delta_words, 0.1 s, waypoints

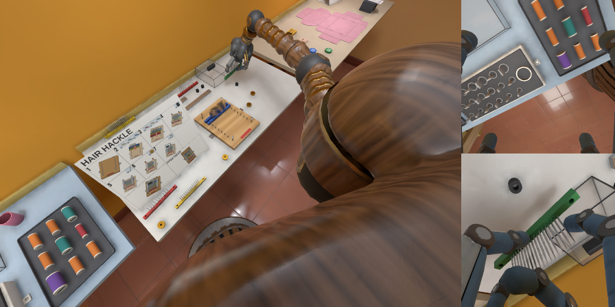R 21 662 974, -33 91 24, -74 -41 53, 0, tips 0 -30 178, 59 0 181, 0 -26 114, -58 0 181. L -725 430 -101, 0 100 0, 44 0 90, 195, tips 0 110 179, 110 0 179, 0 -110 179, -110 0 179. Base. Camera 766, 0 88 48, 100 0 0

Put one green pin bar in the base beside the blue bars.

R up 40 near 10 tipaway 0t500500500i489500499m500500500r511500499 L left 1 near 1 cw 1 B500500500
